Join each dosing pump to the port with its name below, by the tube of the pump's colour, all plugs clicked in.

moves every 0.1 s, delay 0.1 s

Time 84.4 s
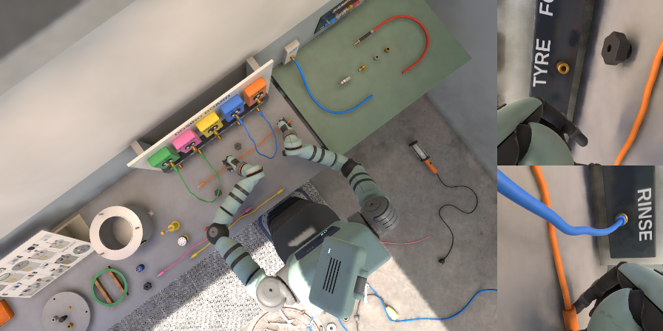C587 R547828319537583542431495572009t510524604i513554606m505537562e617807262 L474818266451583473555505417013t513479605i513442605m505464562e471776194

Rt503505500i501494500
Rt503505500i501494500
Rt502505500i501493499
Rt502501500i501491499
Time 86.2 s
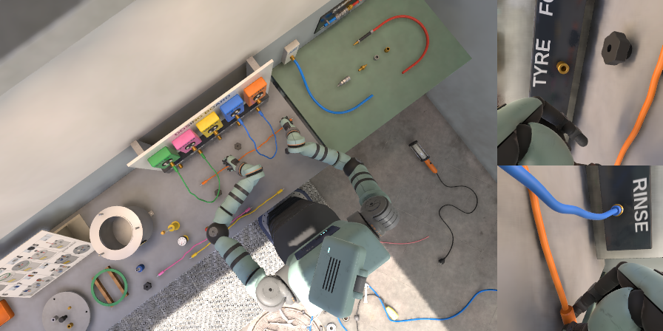C587 R553826324537583542430495572001t511529604i513548606m505537555e624805264 L474818266451583473555505417013t513479605i513442605m505464562e470776194

R536496526m500501498
R535498526500500500500t503512496i502488496
R532499524t503514495i502487495
R524501518t502512496i501489496
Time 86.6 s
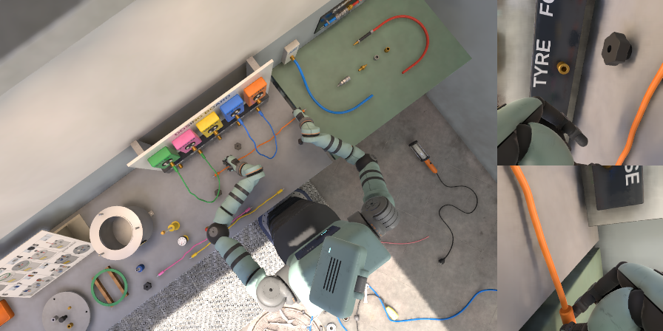C587 R569824335537583542430495571002t512528605i514548606m505538553e636800267 L474818266451583473555505417013t513479605i513442605m505464562e471776194

R515503511
R507503504
hold
hold
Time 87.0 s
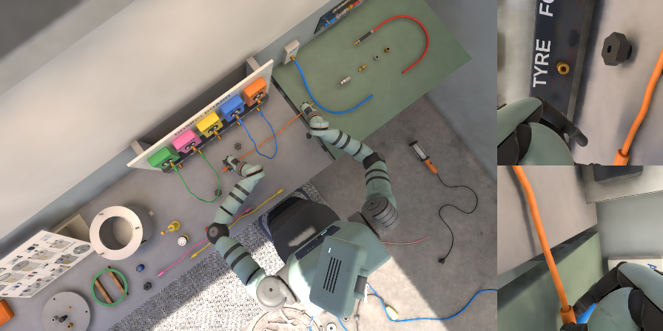C587 R575825339537583542430495571003t512528604i513548606m505538552e639799268 L474818266451583472555505417013t513479605i513442605m505464562e471776194

hold
L497508497500499500500
L495515494500498500500
L494520493500498500500
L495521494501498500500
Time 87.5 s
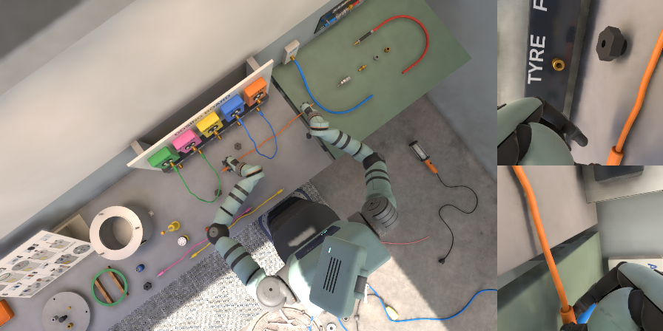C587 R575825339537583542430495571003t512528604i513548606m505538552e639799268 L473822264452583471557505418013t513479605i513442605m505464562e471778193

L497518496
L499513498
L499506500
R500501500 L499504500500500500500
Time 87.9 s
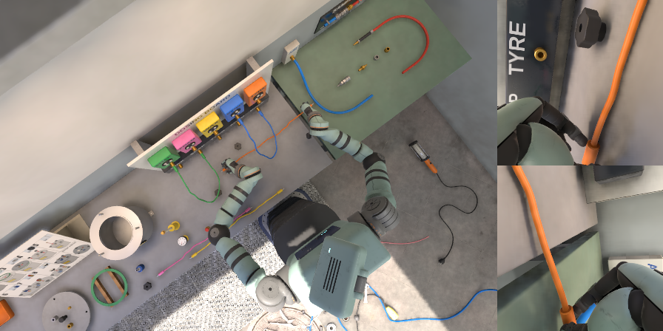C587 R575824339537583542430495571003t512528604i513548606m505538552e639799268 L472828263452583471558505419013t511479604i513442605m505464562e471780192

hold
Lt502497500i500502500
Lt502495500i500505500
hold
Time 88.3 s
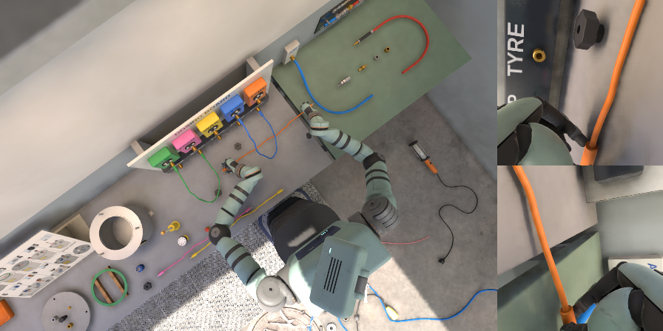C587 R575825339537583542430495571003t512528604i513548606m505538552e639799268 L472828263452583471558505419011t510478604i513444605m505464562e472780192

Lt503495500i500505500
Lt503495500i501505500
Lt503495500i501505500
Lt503495500i501506500
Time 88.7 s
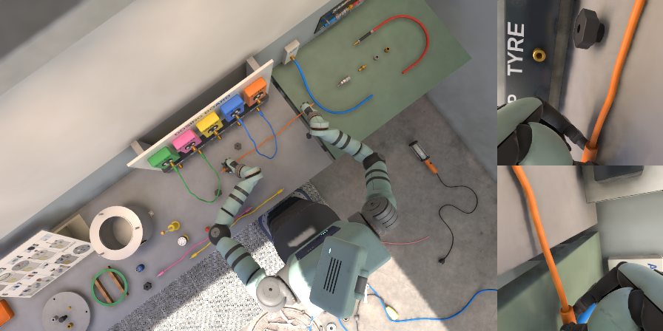C587 R575825339537583542430495571003t512528604i513548606m505538552e639799268 L472828263452583471558505419005t510473604i513448606m505464562e472780192

Lt502495500i501507500
Lt502500500
Lt503491497i502512496m500500499
Lt504482493i504520491m500500497
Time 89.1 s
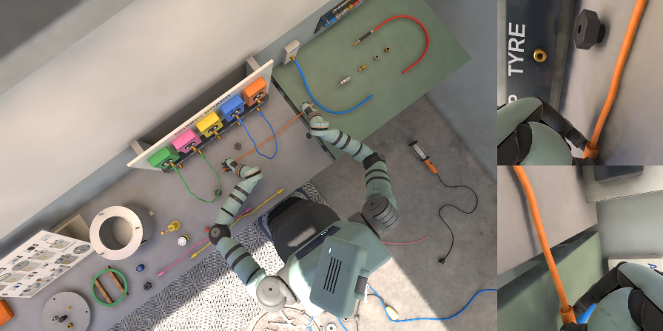C587 R575825339537583542430495571003t512528604i513548606m505538552e639799268 L472828263452583472558506419002t511471604i513451607m505464562e472780192

Lt504475489i505526486
Li505525487m500500497
Lt504476490m500500497
Li505526487
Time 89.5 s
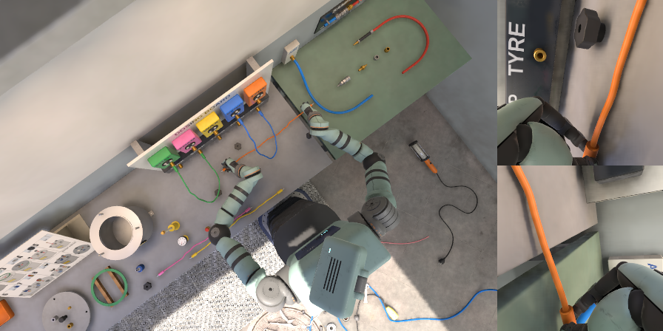C587 R575825339537583542430495571003t512528604i513548606m505538552e639799268 L472828263452583472558506419000t511470604i513451606m505464557e472780192

Lm500500497
hold
R499500500
R499497500t501513496i502489496 L500500498m500500498
R499494499 L500496499
R498489500500497500500 L499490501500503500500t504479492i504522490m500499498e492486501
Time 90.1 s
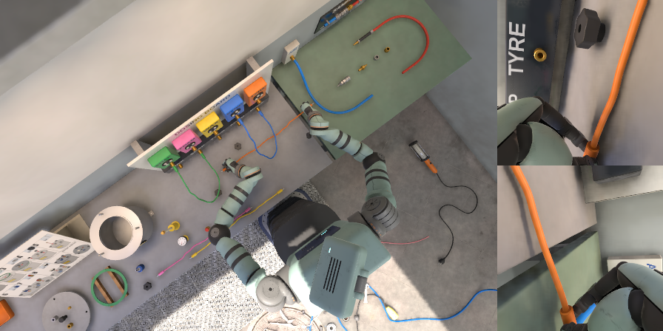C587 R575823339537583542430495572002t511528604i513548606m505538552e639798268 L472827263452583471558505419000t511470604i514452606m505463554e471780192

R497486501500494500500 L498486502500506500500t503486495i502516494
R496485501499491500500 L499486504499510499500t503489496i502513495m500499499
R493484501499488500500 L498488505499513498500
R491484499499485499500 L498489505499516498500
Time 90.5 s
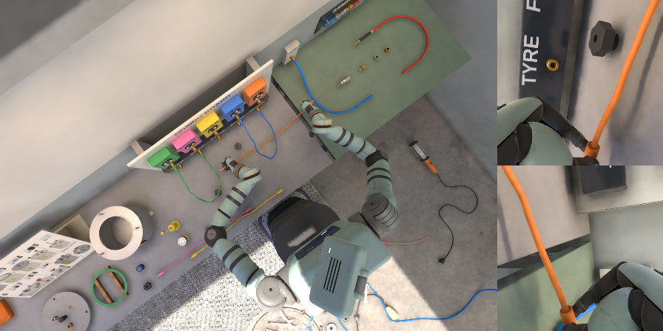C587 R572816340531583546421496562002t511528604i513548606m505538552e641794271 L472821265449583478546504411002t511471604i513452606m505462553e467774191

R490485497498483499500 L499491504499518498500t502487496
R490484496498482500500t503514495i502487495 L499492503500519498500t502486496
R490483494499482500500t503516494i502485494 L500493502500519498500
R488483492499482500500t503518493i503483493 L501492502499519498500e484477489
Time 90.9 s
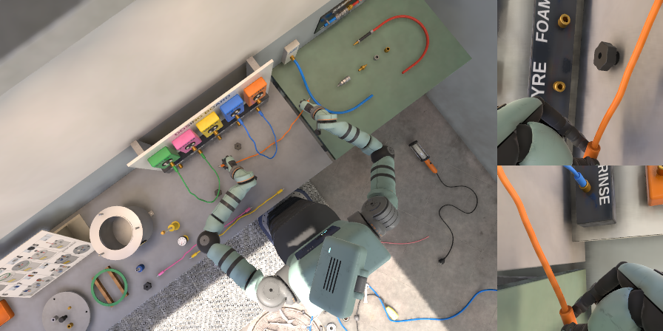C587 R567809339519584551408498539002t511528604i513548606m505538552e645788275 L471816267447584492519502402002t511472604i514452606m505462553e461769186

R487483491498483500500t504520492i504481492 L501492502499519498500e485476490
R485482488498483499500t503518493i503483493 L502492502499519498500i502514495e487477489
R482481485498482499500t504520492i504481492 L503491502499519498500t503484495i503516494
R481481484498482500500t503518493i503483493 L503491501499519498500t502486496i502514495
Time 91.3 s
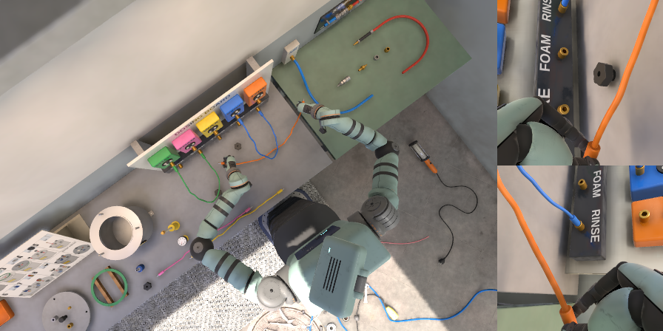C587 R560800334506585553401500513002t511529604i513548606m505538552e645781279 L473812269448586505489500401002t511471605i514451606m505462553e456762181

R481482484498483500500t504520492i504481492 L504491501500519498500
R480482484498482500500t504522491i504478490 L504490502500518498500t502488496i501513495
R480482484498482500500t505524489i505476488 L504491503499518498500
R479483483498483499500 L505493503499519498500
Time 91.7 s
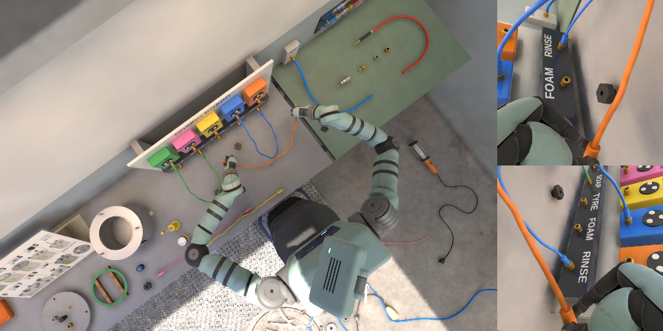C587 R551792327493586550401500486001t511529604i514548606m505538552e641776283 L475808271454587518462499408002t511471605i514452606m505462553e453757177

R478485482499483499500 L506494504499519498500
R476487480499482500500t504521492i504479491 L508497505499519498500t502486495i502514495
R475488480498482500500t503514495i502486495 L509498506499519498500t502487496i501513496
R474489480498482500500t503511496i502489496 L509499506499519498500
